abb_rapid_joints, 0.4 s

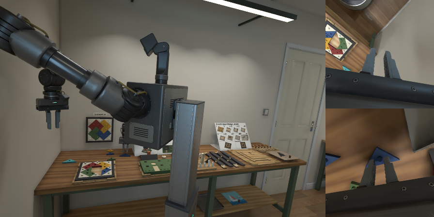R joints 80 40 -124 82 -49 -2 12, 515 -377 844, 0 0 -100, -85 -52 0, 19. L joints 134 44 -120 128 -73 26 152, 420 300 1219, 0 0 -100, 29 96 0, 19. Torso joints 865. Base. Camera -300 767 1434, 39 -91 -14, -91 -41 8
T_ROB_R: MoveAbsJ [80.4,39.8,-123.9,81.6,-49.1,-1.8,11.8], vmax, fine, tool0;
T_ROB_R: g_MoveTo 19.4;
T_ROB_L: MoveAbsJ [134.4,43.6,-120.3,127.6,-72.9,26.1,152.4], vmax, fine, tool0;
T_ROB_L: g_MoveTo 19.4;
Set_torso [865.5];
Set_base [0.0,0.0,0.0];

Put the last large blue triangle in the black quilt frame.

T_ROB_R: MoveAbsJ [76.8,39.1,-121.0,78.4,-49.5,-2.7,9.4], vmax, fine, tool0;
T_ROB_L: MoveAbsJ [134.7,43.6,-120.2,127.4,-73.0,26.4,152.2], vmax, fine, tool0;
Set_torso [863.4];
